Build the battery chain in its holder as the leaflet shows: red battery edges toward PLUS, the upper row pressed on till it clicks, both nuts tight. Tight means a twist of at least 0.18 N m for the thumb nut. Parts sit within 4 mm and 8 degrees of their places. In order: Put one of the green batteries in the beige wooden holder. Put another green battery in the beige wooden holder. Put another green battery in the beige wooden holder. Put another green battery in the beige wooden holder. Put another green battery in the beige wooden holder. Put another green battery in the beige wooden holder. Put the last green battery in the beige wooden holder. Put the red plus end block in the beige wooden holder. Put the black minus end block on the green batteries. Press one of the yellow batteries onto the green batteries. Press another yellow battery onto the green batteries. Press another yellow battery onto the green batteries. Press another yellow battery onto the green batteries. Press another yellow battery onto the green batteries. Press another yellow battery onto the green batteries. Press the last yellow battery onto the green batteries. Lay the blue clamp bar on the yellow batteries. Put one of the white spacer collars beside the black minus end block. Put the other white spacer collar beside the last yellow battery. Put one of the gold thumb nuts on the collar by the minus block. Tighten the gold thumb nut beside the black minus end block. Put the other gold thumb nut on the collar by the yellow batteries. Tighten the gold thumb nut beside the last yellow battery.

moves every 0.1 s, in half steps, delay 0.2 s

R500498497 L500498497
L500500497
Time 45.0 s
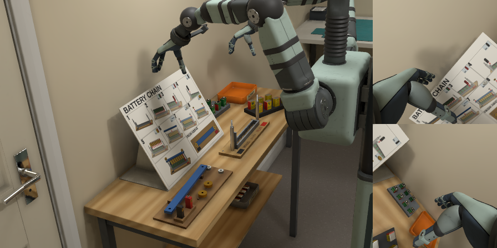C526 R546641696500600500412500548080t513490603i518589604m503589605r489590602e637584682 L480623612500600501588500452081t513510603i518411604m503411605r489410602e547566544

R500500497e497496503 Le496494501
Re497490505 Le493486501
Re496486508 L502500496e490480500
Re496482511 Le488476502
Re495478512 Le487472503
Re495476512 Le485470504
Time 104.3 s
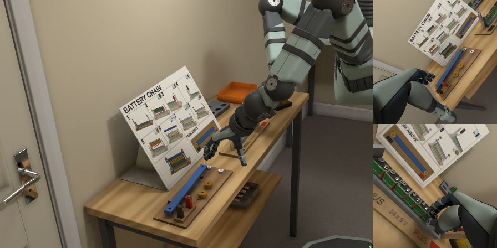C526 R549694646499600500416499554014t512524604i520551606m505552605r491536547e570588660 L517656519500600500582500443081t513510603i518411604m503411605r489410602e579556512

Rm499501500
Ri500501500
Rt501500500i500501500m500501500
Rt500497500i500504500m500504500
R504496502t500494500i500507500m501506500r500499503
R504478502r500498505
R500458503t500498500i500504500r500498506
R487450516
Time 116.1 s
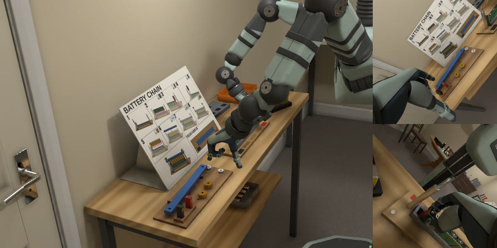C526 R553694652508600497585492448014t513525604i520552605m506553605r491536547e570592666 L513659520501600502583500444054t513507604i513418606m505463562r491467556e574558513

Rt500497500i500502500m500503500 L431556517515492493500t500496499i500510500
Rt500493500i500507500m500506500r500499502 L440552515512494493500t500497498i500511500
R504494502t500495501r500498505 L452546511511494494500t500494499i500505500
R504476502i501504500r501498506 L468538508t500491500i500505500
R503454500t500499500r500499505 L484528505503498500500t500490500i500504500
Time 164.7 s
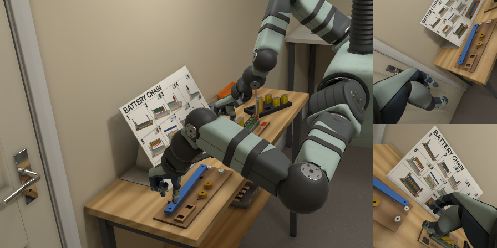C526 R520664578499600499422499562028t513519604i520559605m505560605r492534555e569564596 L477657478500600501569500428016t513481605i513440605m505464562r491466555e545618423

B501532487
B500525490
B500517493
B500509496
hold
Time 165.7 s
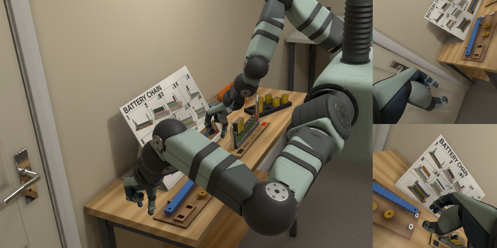C526 R514664567498600499425499566028t513519604i520559605m505560605r492534555e563564579 L466656470500600500565500424016t513481605i513440605m505464562r491466555e528618408

R521494548500502500500
R529490570
R533490581500502500500
R540488594500504500500
R545486605500506500500
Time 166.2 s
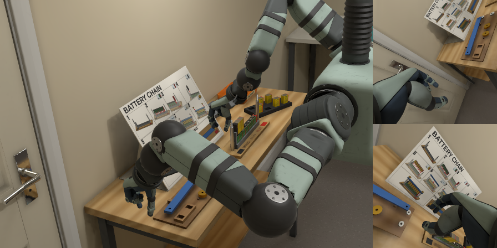C526 R519662580498600499426499567029t513518604i520560605m505560605r492534555e570562590 L466657469500600500565500424016t513481605i513440605m505464562r491466555e528618408

R547486611500506500500e578502592
R547488614500506500500e586510590
R549492617499506498500e591516580
R549492617500508497500e592522572
R548496616502508499500 L503498500
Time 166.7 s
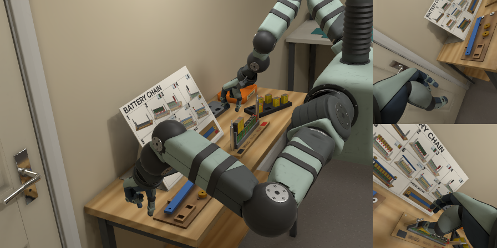C526 R529659608498600499430499571029t513518604i520560605m505560605r492534555e587562609 L465657469500600501565500424016t513481605i513440605m505464562r491466555e528618408

R547502614502508499500
R547508617500508500500
R547510617500506500500
R548514616502506499500
R547520614502508499500e552546525
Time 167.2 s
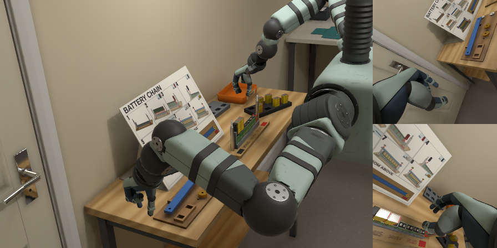C526 R543660644499600499436500576029t513518604i520560605m505560605r492534555e617573627 L465656469500600501565500424016t513481605i513440605m505464562r491466555e528618408

R546524613500508500500e541548521
R546526613500506500500e528542516
R546526613502506499500e514536514
R546528610502506499500
R544530604503506500500
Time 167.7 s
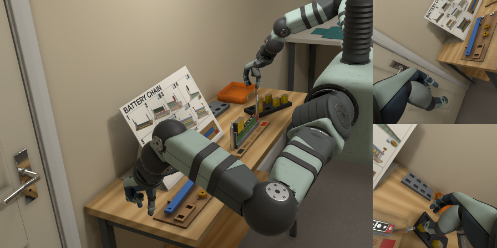C526 R554665673500600499440500580029t513518604i520560605m505560605r492534555e627582632 L466656469500600500565500424016t513481605i513440605m505464562r491466555e528618408

R539532592503504500500
R530536571
R522540552500502500500
R513538528
R505534509501502502500
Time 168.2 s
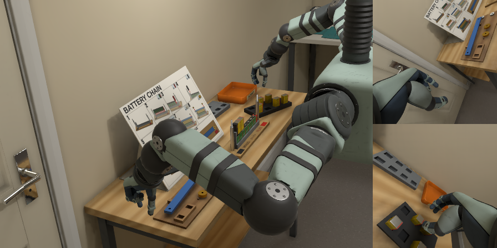C526 R564675698500600500443501582029t513518604i520560605m505560605r492534555e624591635 L466656469500600500565500424016t513481605i513440605m505464562r491466555e528618408

R502518499
hold
hold
hold
hold
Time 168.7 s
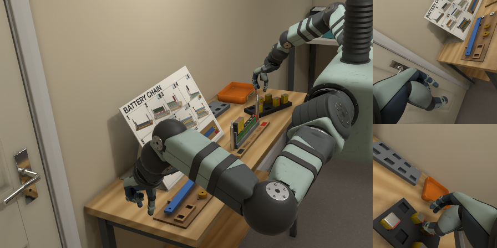C526 R565681700500600500444500583029t513518604i520560605m505560605r492534555e621595637 L466656469500600500565500424016t513481605i513440605m505464562r491466555e528618408

hold
R500498497
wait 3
R498516504502500499500
R496534511502502499500
R498546510
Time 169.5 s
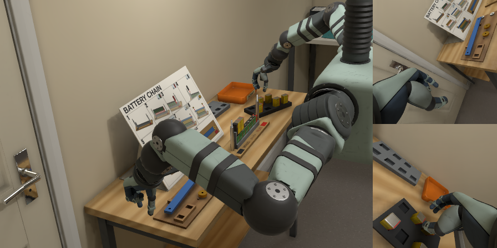C526 R564683700500600500444500583029t513518604i520560605m505560605r492534555e620596637 L466656469500600500565500424016t513481605i513440605m505464562r491466555e528618408

R500548503
R503538500
R502524499t500502500i500499500m500498500
R502512499t500505500i500496500m500495500
Rt500508500i500492500m500491500
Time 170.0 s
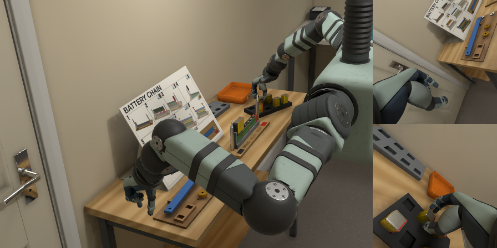C526 R564694702500600500445500583029t513518604i520560605m505560605r492534555e615602638 L466656469500600500565500424016t513481605i513440605m505464562r491466555e528618408

R502500499t500504500m500495500
Rt500504500m500495500
Rt500501500i500496500m500496500
R502496499t501513496i499494498m500493497r500500499
R502482499t503527488i498488495m499488493r500500497
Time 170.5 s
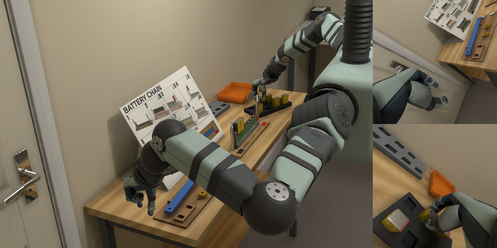C526 R564695702500600500445500583015t513524605i520553605m505552606r492534555e614603638 L466656469500600500565500424016t513481605i513440605m505464562r491466555e528618408

R502466496t504534483i497485493m499485491
R498452481500498500500t504531485m499486492r500500498
R490444462500496500500i498484493m498484492r500500498
R483436441500492500500t503530485r500500498e539460491
R478432425500488500500t503528486i499485494m501486493r500500498
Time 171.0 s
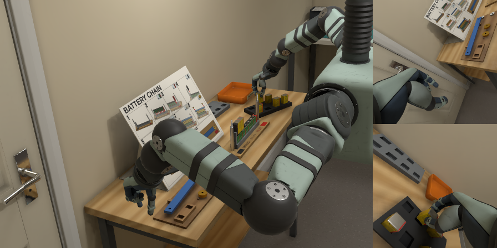C526 R562685698500600500444500583011t513527604i518552605m503550604r492534552e619596637 L466656469500600500565500424016t513481605i513440605m505464562r491466555e528618408

R471430410500482500500t502528487m505489495r500500498
R469430402500476500500t501527488i500486495r500501498
R466434396497474500500t500525489m500489495r500501498
R465442391497474500500t499524490i499488496m499489495r500501498
R464452387499474498500t499521491i498490496m499490495e504470486
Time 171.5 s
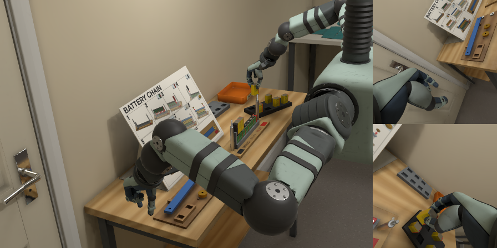C526 R555668676500600501431499573011t514527604i520551605m506550605r492535549e629587634 L466656469500600500565500424016t513481605i513440605m505464562r491466555e528618408

R463464385500474500500t500519493i498491497r500501499
R466478389500476500500t500518493m500490495
R466488396500480500500
R471496410497486500500
R477502428497490500500t502519493
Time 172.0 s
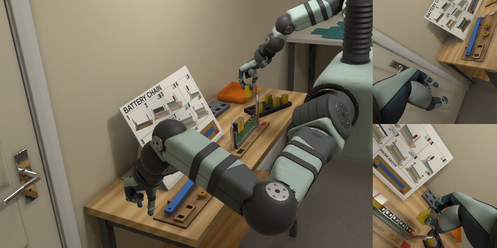C526 R545658645500600502416499554012t512526604i520551605m505551605r492536547e629578630 L466656469500600500565500424016t513481605i513440605m505464562r491466555e528618408

R486510452498494501500t502521492i498490496m499489494
R493516472m499488494
R500512487500498500500
R502504496t503523491i498489496
Rt503524490m499488494
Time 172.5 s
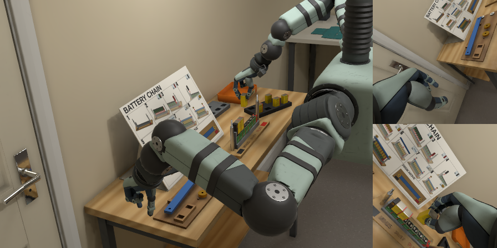C526 R540661630501600501412500548012t512526604i520551605m505551605r492536547e620574628 L465656469500600500565500424016t513481605i513440605m505464562r491466555e528618408

hold
R503502503
R504520507
R506540513500502503500
R504554515501506504500
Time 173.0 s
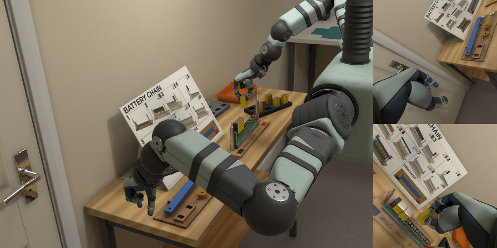C526 R540662631500600501412500548012t512527604i519551605m504551605r492536547e620574628 L465656469500600501565500424016t513481605i513440605m505464562r491466555e528618408

R505560512501508504500
R505552506
R504538502
R502520499
Re502514506
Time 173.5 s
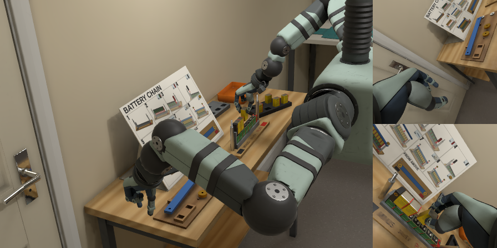C526 R541677633498600501414498552012t512527604i519551605m504551605r492536547e615582633 L465656469500600500565500424016t513481605i513440605m505464562r491466555e528618408

hold
hold
hold
R500502497500498503500
R499504493500496503500
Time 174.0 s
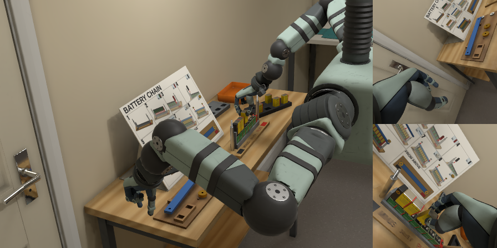C526 R541678633498600501414498552012t512527604i519551605m504551605r492536547e616584633 L466656469500600500565500424016t513481605i513440605m505464562r491466555e528618408

R500504490500496503500
R500502490501496504500
R499504493
R500508497
R500508500
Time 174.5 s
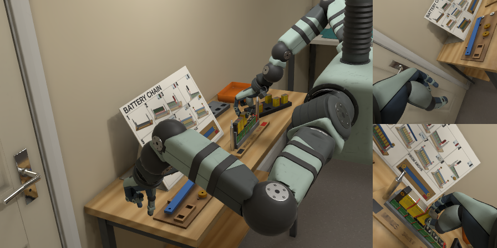C526 R540680631495600501413495549012t512527604i519551605m504551605r492536547e616586634 L466656469500600500565500424016t513481605i513440605m505464562r491466555e528618408

R502508499i498488495m501487494
R503508500
R503510500
R504512499
hold
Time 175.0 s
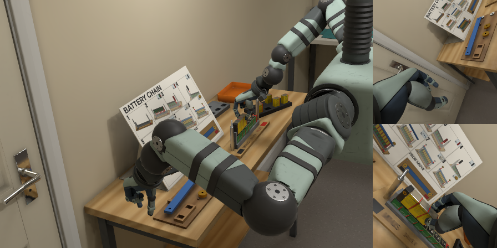C526 R539681631494600501413495549011t512527604i519551605m506551605r492536547e615587634 L466656469500600501565500424016t513481605i513440605m505464562r491466555e528618408

hold
R504504499t502518494i499491497m499491497
R504500499t500505498i500497499m500497499
R504500499t500499500i500501500m500500499
Rm500501500
Ri500501500m500501500
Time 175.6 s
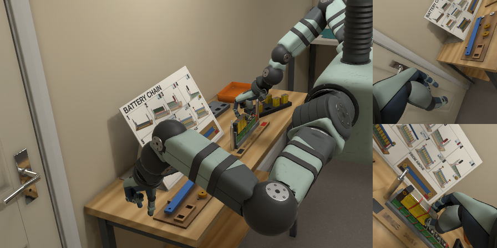C526 R539681631495600501413495549012t512526604i519551605m506552605r492536547e615587634 L465657469500600500565500424016t513481605i513440605m505464562r491466555e528618408

Rt500500499i500501500m500501500
Rt500497500i500503500m500503500
R503496500t501494500i500507500m500507500r500499503
R504478505t501495501m499506500r500499504
R505458512i501503500r500499504
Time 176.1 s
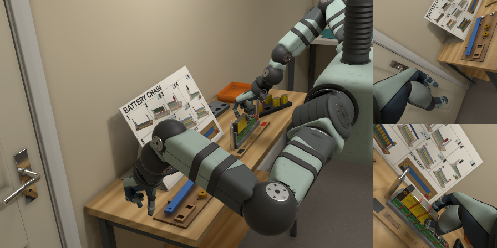C526 R540681631495600501413495549019t512523604i519554605m507555605r492536547e615587634 L465656469500600500565500424016t513481605i513440605m505464562r491466555e528618408

R513448531500504500500m499501500r500499505
R524448555499508498500i501500500r500499504
R532448577499514498500
R538454593499520498500t500499500i500501500m500501500r500500502
R542468605497526497500r500500501
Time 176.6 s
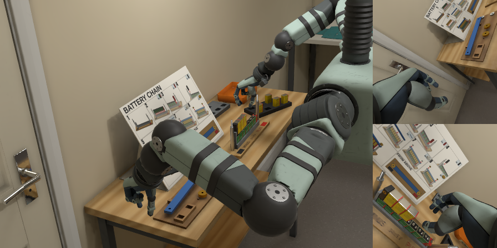C526 R543669640495600501415496553028t512519604i520559605m505560605r492534554e624583633 L465656469500600501565500424016t513481605i513440605m505464562r491466555e528618408

R544486611499528496500
R543508612499528496500
R542528608499528496500e486522511
R540548594499526496500
R532562574500522497500
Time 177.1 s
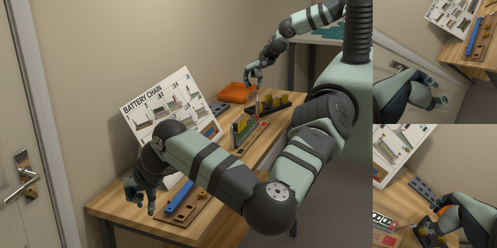C526 R555667673499600499433500574030t512518604i520560605m505561605r492534555e631586633 L466656469500600500565500424016t513481605i513440605m505464562r491466555e528618408

R521566548502516499500
R512562524502512499500
R506550508
R504538499
R503520497
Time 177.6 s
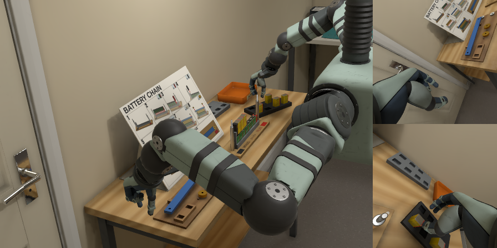C526 R560684685501600499444502583030t512518604i520560605m505561605r492534555e623593636 L465656469500600500565500424016t513481605i513440605m505464562r491466555e528618408

hold
hold
R502510499501502502500
R503524497501504502500
R503528497501502502500
